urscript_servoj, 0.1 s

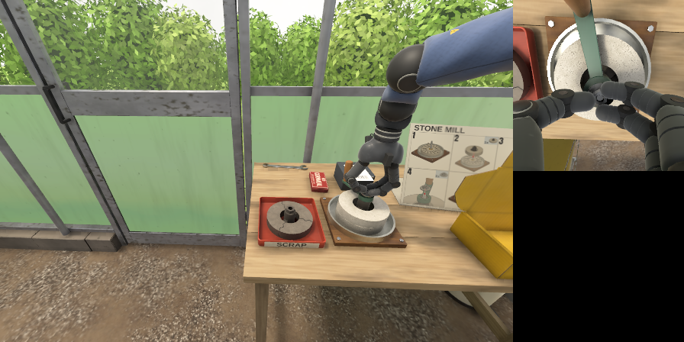R joints 142 35 -141 116 -59 29 -114, 689 -270 928, -1 -1 -100, 6 -100 1, 2, tips 0 -15 159, 15 12 161, -15 8 160. Torso joints 495. Base. Head 7 32. Camera 144 6 1331, 84 10 -54, 12 -99 0
servoj([2.4744, 0.6143, -2.4633, 2.0193, -1.0304, 0.5141, -1.9847])
rq_move(251)
set_thumb([0.000, -0.015, 0.159])
set_index([0.015, 0.012, 0.161])
set_middle([-0.015, 0.008, 0.160])
set_torso([0.495])
set_base([0.000, 0.000, 0.0000])
set_head([0.1197, 0.5658])

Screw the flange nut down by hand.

servoj([2.4459, 0.6401, -2.4132, 2.0116, -1.0807, 0.5066, -1.6246])
rq_move(255)
set_thumb([0.000, -0.013, 0.158])
set_index([0.015, 0.008, 0.159])
set_middle([-0.015, 0.006, 0.159])
set_base([0.000, 0.000, 0.0001])
